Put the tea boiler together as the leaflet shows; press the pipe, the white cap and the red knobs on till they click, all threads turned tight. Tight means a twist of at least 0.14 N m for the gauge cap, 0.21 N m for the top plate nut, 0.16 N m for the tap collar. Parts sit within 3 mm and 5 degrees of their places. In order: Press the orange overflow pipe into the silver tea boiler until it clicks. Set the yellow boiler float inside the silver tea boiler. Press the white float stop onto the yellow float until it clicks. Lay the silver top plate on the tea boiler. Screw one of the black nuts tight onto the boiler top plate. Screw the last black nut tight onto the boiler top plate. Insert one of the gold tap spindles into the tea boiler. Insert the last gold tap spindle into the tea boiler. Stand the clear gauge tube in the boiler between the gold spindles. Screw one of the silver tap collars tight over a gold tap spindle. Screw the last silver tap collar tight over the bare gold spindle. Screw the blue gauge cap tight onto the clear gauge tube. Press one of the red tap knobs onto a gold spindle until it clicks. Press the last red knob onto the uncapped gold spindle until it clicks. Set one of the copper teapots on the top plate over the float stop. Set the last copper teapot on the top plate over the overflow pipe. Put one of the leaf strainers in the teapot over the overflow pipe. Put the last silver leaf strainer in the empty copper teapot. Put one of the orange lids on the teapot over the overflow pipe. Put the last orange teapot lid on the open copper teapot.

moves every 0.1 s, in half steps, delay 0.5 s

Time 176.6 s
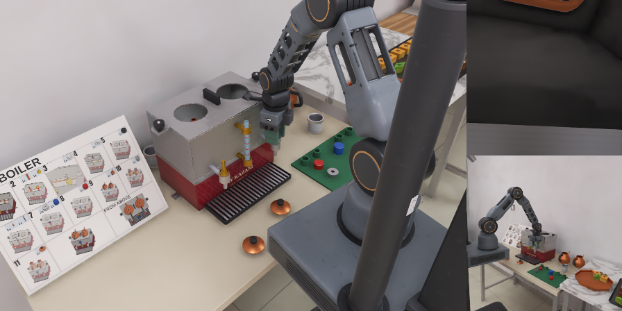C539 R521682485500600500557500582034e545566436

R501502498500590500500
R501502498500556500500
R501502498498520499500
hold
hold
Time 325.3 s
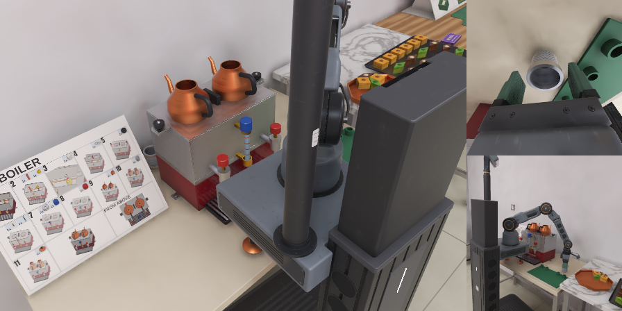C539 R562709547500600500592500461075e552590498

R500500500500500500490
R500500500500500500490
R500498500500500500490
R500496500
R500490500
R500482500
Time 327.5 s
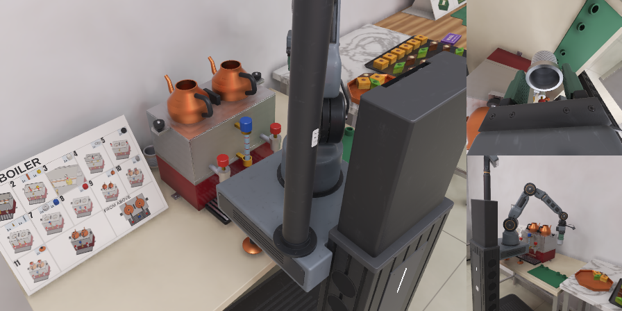C539 R543650535500600501598500481058e540557465

R418418453500474500500
R409432449497472501500
R403448443497470501500
R398466441499468502500
R394484436499466502500
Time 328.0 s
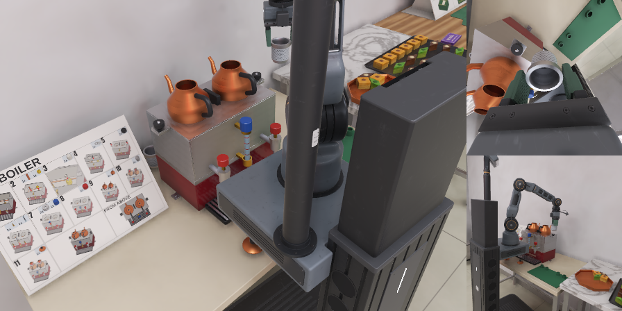C539 R525623523500600501600500502058e536550444

R392502435499466502500
R391516437500464500500
R391522437500464500500
R393526438499466502500
R403524443499470502500
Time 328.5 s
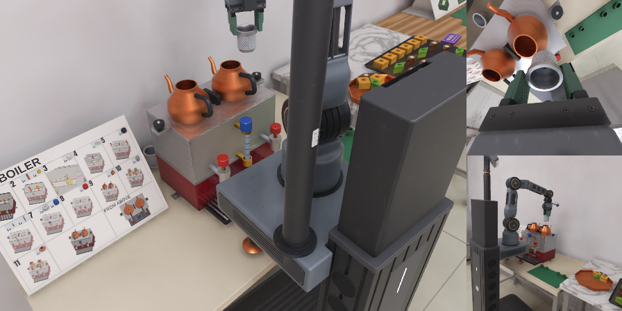C539 R499609507500600500595500530058e537548432

R419522452499474502500
R449524469499484502500
R475524487499492502500
R493516496
R496510498
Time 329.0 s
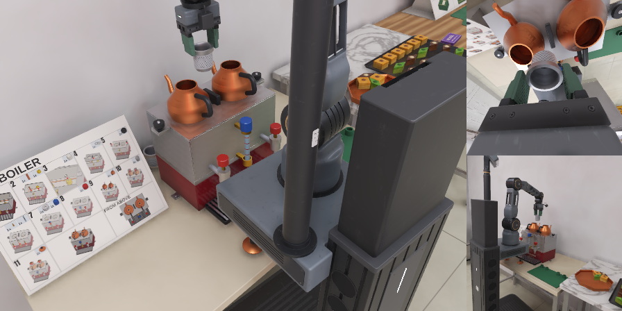C539 R471614489501600501581499559058e534548433

hold
hold
hold
R502502501
R502506501
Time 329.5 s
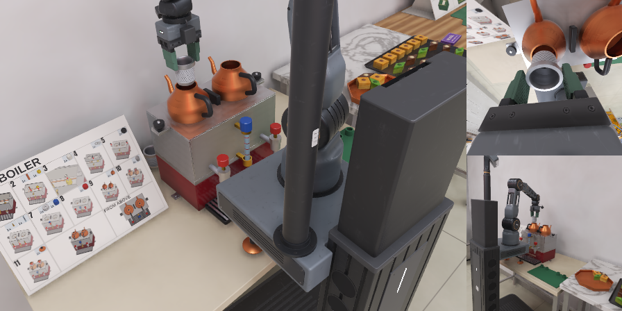C539 R461619484500600500574500567058e529549436

R502510501
R500512500
R499520502
R500532500
R500540500
R500542500
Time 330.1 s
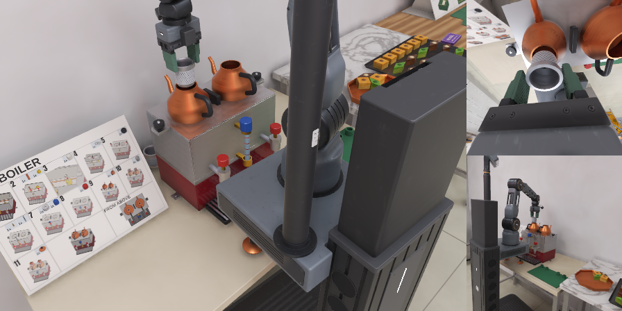C539 R461620483500600500574500567058e529549436

R500534500
R500522500
R500514500
R500512500
hold
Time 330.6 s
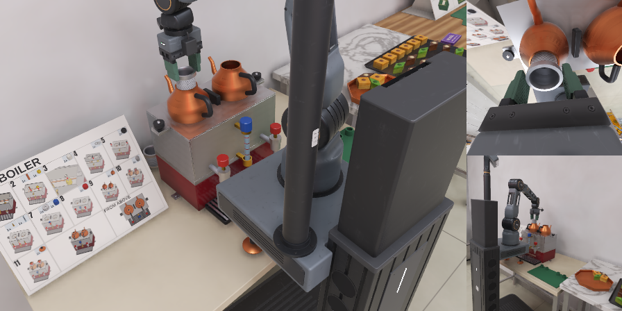C539 R461627484500600500574500567058e527549437

hold
R500502500500500500511
hold
hold
hold
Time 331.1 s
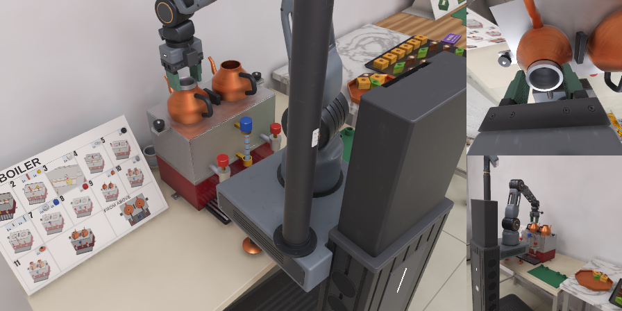C539 R461633484500600500574500567058e525550439

hold
hold
R500498500
R500488500
R504476497
R517466489500496500500
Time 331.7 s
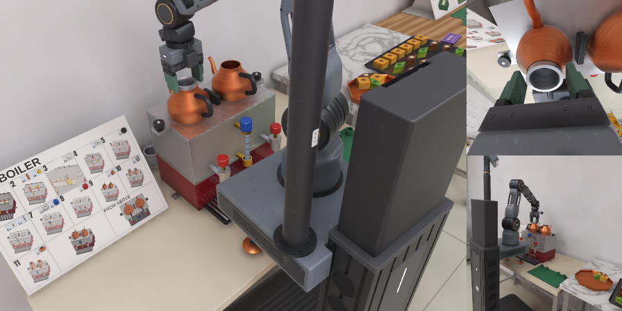C539 R461634484500600500574500567069e525550439

R531458480500494500500
R539460473500492500500
R540468471498492499500
R525490482
R510510494
R500514500
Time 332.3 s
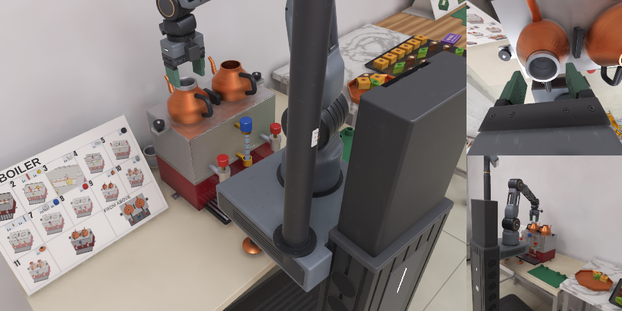C539 R463628482500600500573500568069e528549437

hold
R500502500
hold
hold
hold
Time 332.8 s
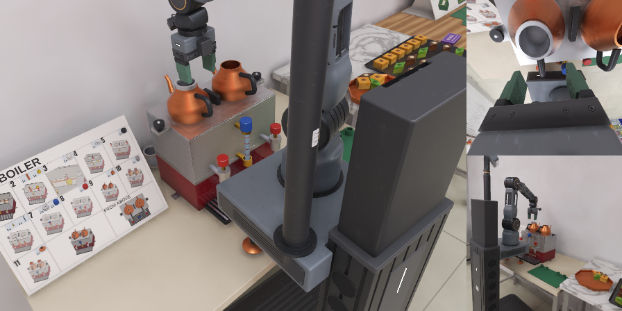C539 R470624477500600500570500571069e537548430

hold
B494500504
B484500511
B473500520
B463499527
B453499533
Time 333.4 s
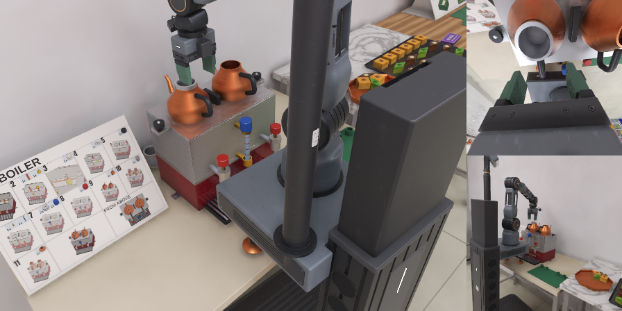C539 R470625477500600500570500571069e536548431

R501498498502498501500 B446498538
R502498496 B441498542
B437497544
R500500500 B435497544
B436497544
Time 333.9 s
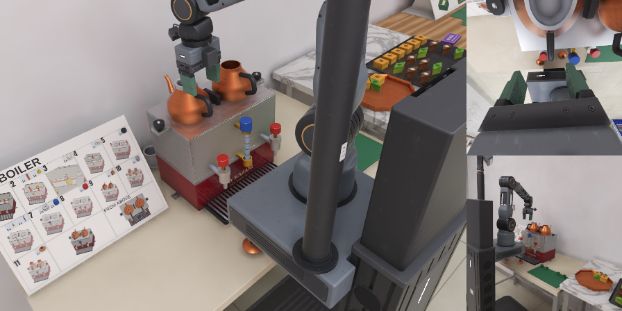C539 R475625461500600499565500576069e542548422

B439498542
B443498539
B449498536
B457499531
B467499522
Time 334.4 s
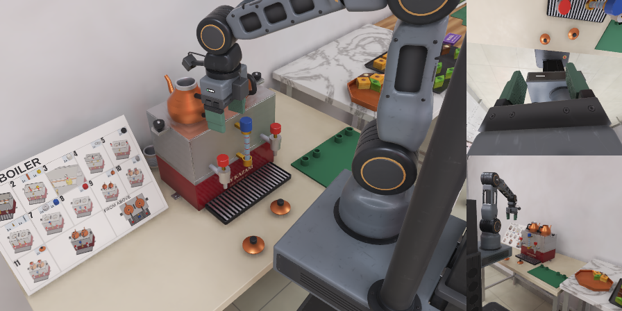C539 R491625423500600500551500586069e564548396

R498502504 B478499515
R498502504 B489500508
B499500505
B509500513
B517500528
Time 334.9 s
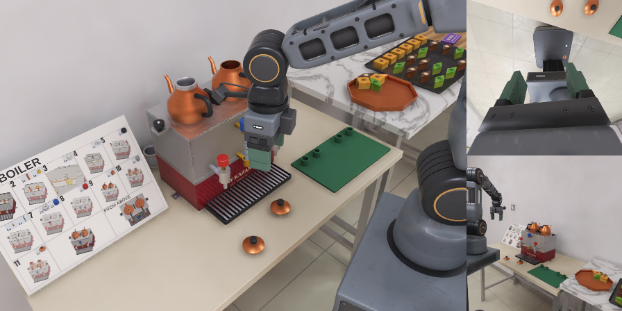C539 R510624394499600500539500592069e587548377

B525501543
R498500499 B532501554
B537502561
R498500499 B542502568
B545503573
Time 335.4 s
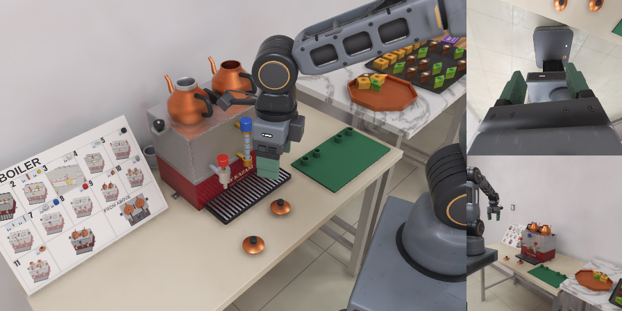C539 R510625390499600500535500594069e591548374

B547503576
B548504577
B547504574
B544503569
B539503561
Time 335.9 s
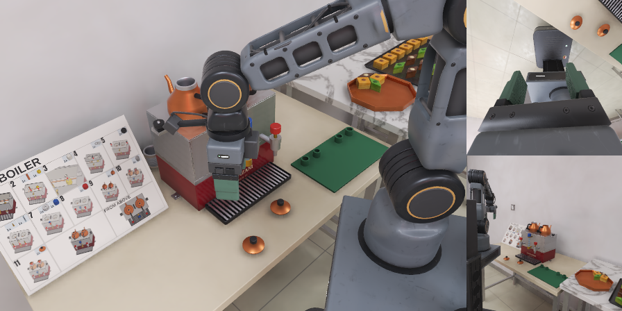C539 R489625376499600500514500599069e573548378

B534502554
B528502543
B521501530
B513501518
R501500503
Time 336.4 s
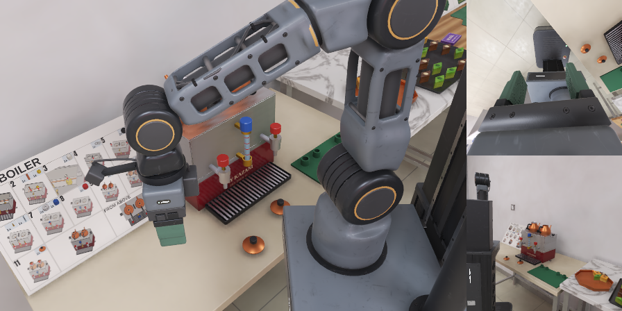C539 R467625353500600500486500599069e547548378

hold
hold
hold
hold
B502500497
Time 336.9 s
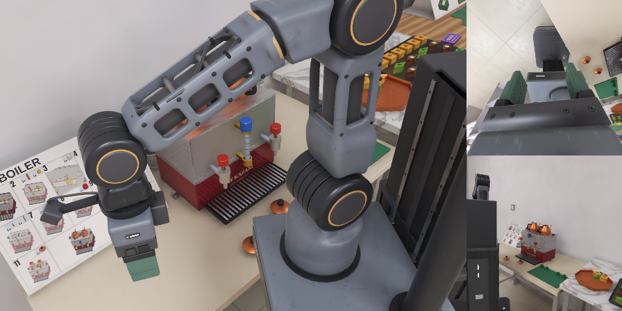C539 R459625341500600500473500596069e533548375

B508500488
B516500474
B524499460
B531498448
R498500504 B537498439
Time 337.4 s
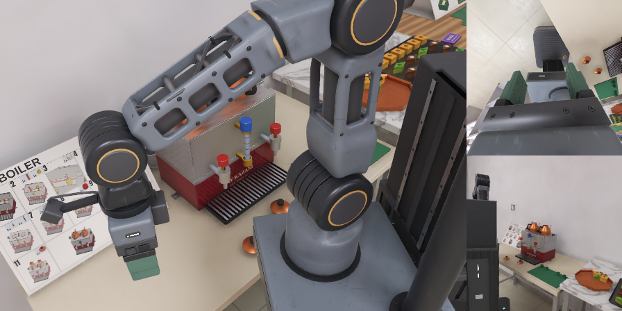C539 R459625341500600500473500596069e533548375

B541497433
B545497427
B547496425
B549496424
B548496425
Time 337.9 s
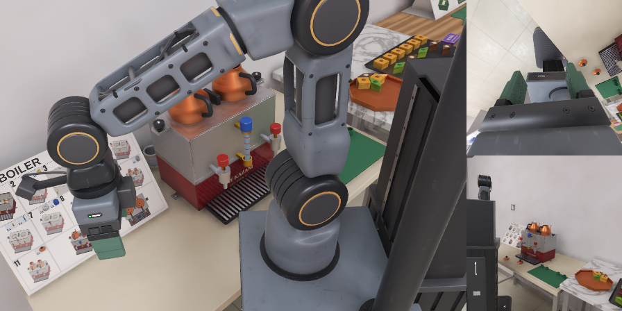C539 R443625352499600500486500599069e523548376

B546496429
B542497434
B538497443
B532498452
B526498462
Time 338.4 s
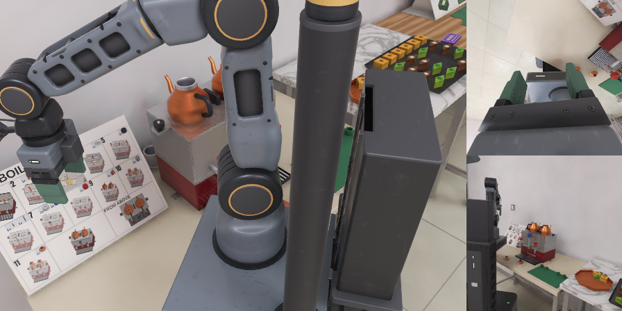C539 R415625383500600500514500599069e499548383

R501500498 B519499473
B511499485
hold
R502498496
hold
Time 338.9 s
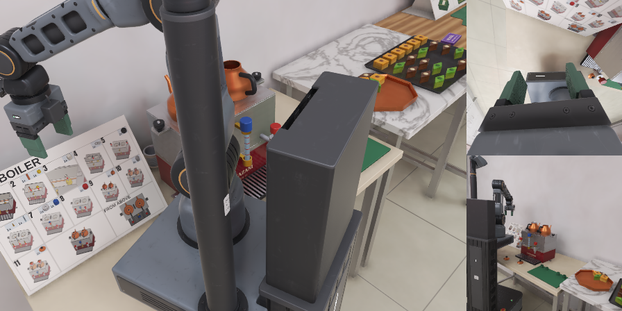C539 R399625414500600500536500593069e479548395

hold
hold
hold
R503498511500508500506 B500500500
R509498527500518500500
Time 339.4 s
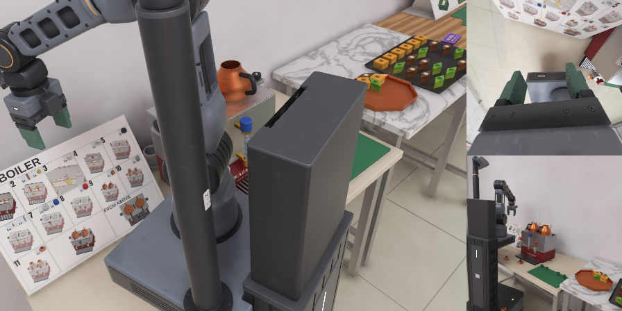C539 R397625419500600500540500592069e475548399

R516508556500534500500
R523522582500552500500
R530530603500566500500
R535534615500576500500
R536534618500578500500
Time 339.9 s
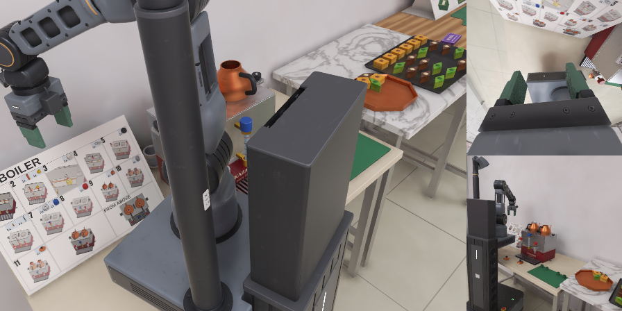C539 R397625421500600500544500590069e475548399

R535534619501578498500
R535534619501578498500
R536534622503580499500
R536536622503580499500
R535536619502578501500
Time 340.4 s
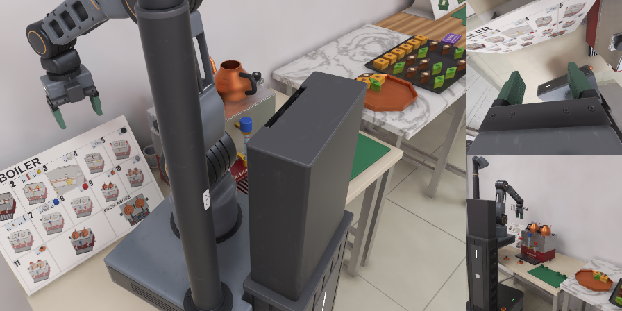C539 R404631447499600499586501552075e471549402

R533540619500576500500
R533548614501574498500
R530572599503564499500
R523594577503552499500
R513612549500532500500
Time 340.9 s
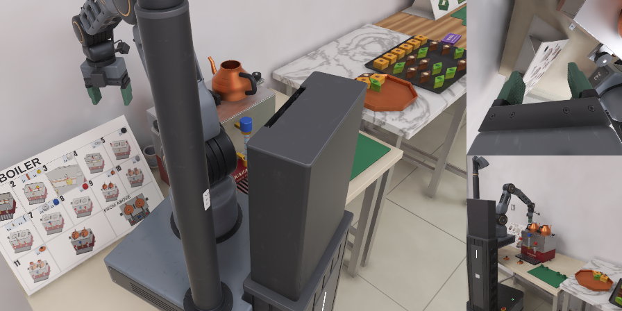C539 R414641480500600500598500480075e461552418

R505626525500516500500
R503630508
R500628500
R499618497
R498602499
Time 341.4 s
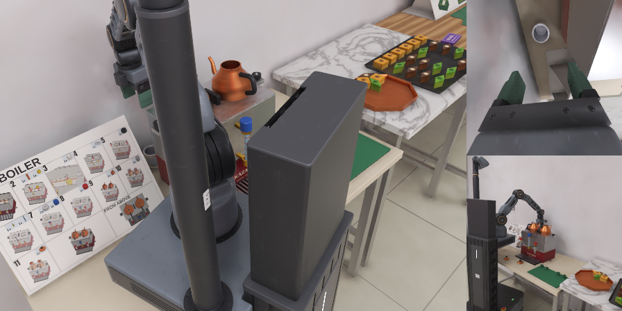C539 R421660506500600499570499429075e455564440

R498572499
R501542498
R501520498
R500508500
hold
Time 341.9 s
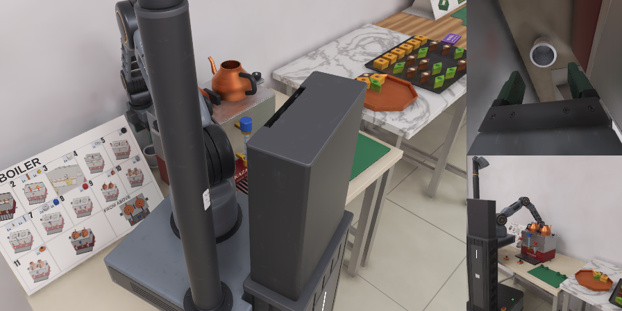C539 R422694508500600499567499426075e449580455

hold
R500500500
hold
R500502500
R501512503
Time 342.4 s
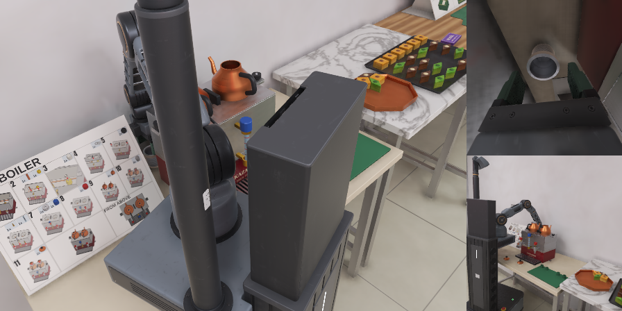C539 R422703508500600500567500426075e447587459

R501522507502500501500
R500526504
R500526500
R500516500
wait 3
R500500500500500500460
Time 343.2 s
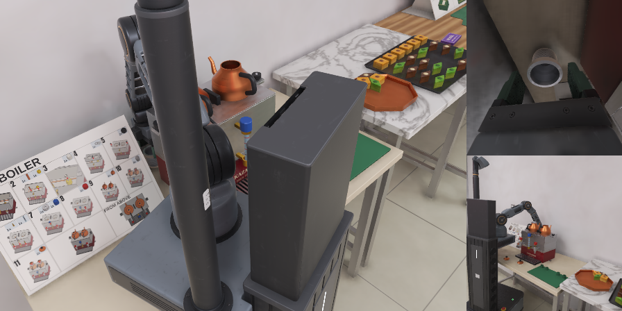C539 R422707509500600500567500426075e446590461

R500500500500500500460
R500500500500500500460
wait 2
R500500500500500500460
R500500500500500500460
R500500500500500500490
R500498500500500500490
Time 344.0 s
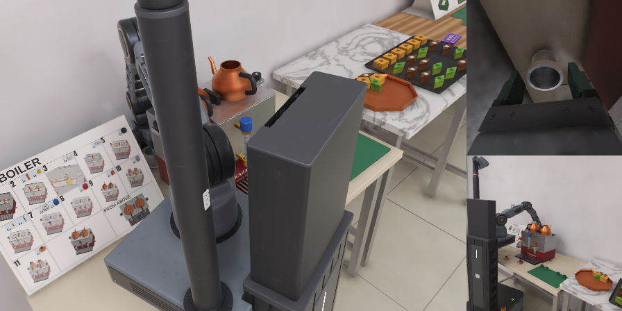C539 R422709509500600500567500426072e446592462

R500494500500500500490
R500486500
R500480500
R500460500
R500428500
R500402500
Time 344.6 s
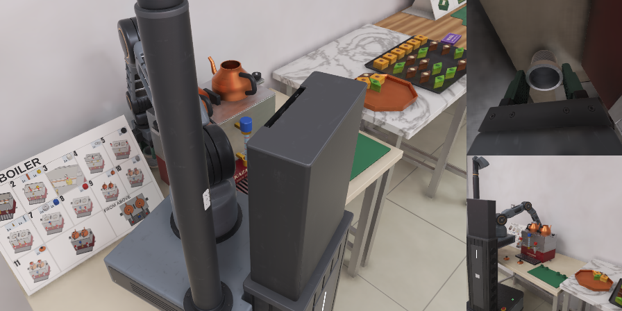C539 R422708509500600500567500426058e446592462

R500386500
R500378500
R501374498
R501374498
R500376500
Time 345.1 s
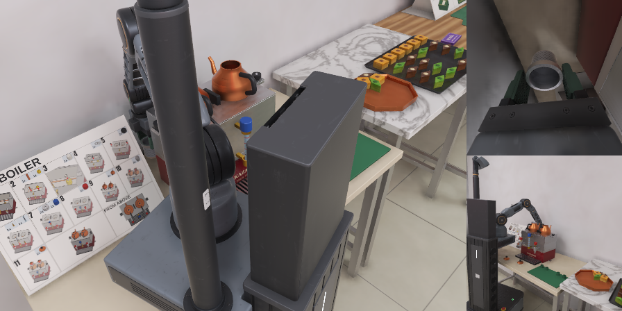C539 R422696509500600501567501426058e447585458

R505376503498502499500
R512376502
R527380500500506500500
R543386500500510500500
R560394502500514500500
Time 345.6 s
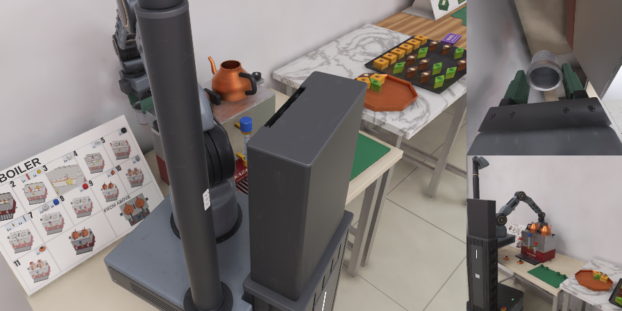C539 R422661508499600500567501426058e454568445

R577404504500518500500
R591416502498520499500
R598428501498522499500
R607446501501524498500
R618470502501526498500
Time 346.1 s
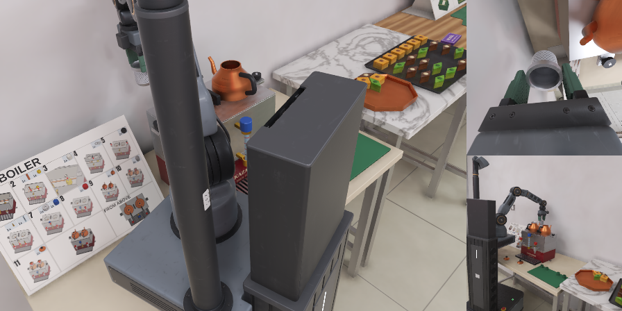C539 R429628509499600500563501422058e461558434

R623498501498526499500
R621522502498526499500
R612534501501526498500
R600536502501524498500
R573536502500516500500
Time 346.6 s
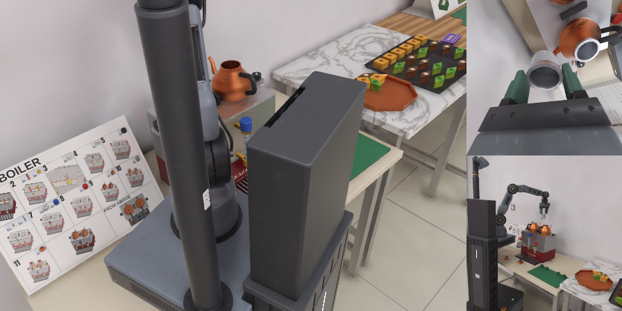C539 R456608509499600500545501411057e471553426

R538532501500508500500
R513524500
R503514499
hold
hold
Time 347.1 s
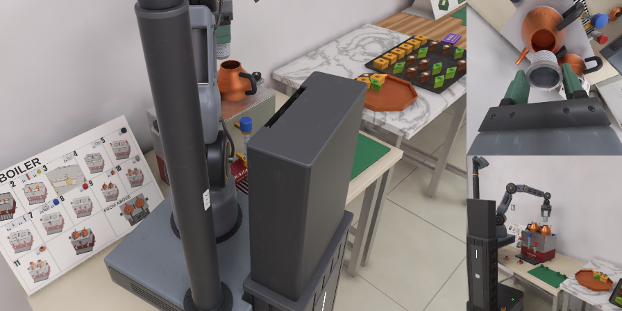C539 R487614510499600500523500403057e479553426

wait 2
R501502503
R502502505
R503504504
R502504501
R500506500
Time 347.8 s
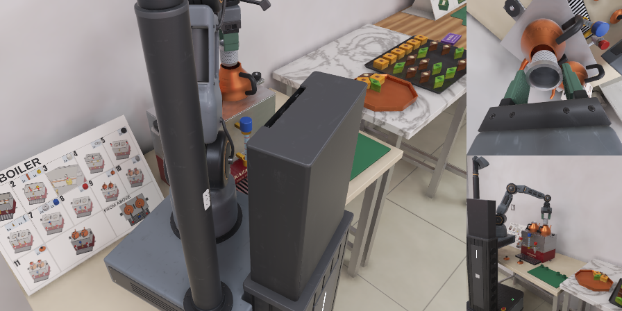C539 R490619510500600500521500402057e480554427

R500512500
R500522500
R500532500
R500540500
R500542500
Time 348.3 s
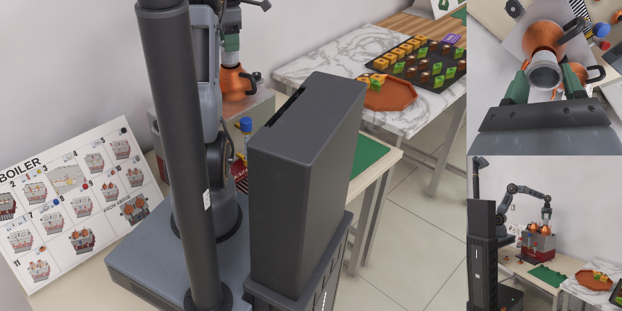C539 R490620511499600500521500402057e480554428

R500534500
R500522500
R500514500
R500510500
R500506500
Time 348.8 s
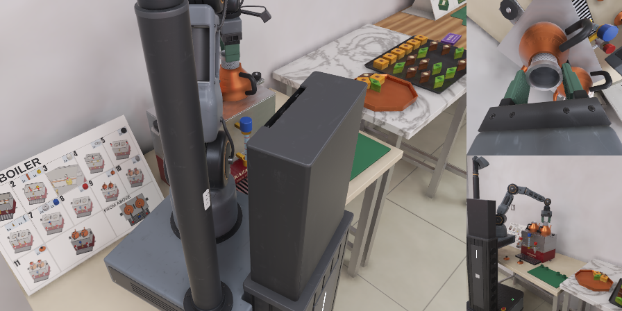C539 R490628511499600500521500402057e481555429

hold
hold
R500502500500500500512
hold
hold
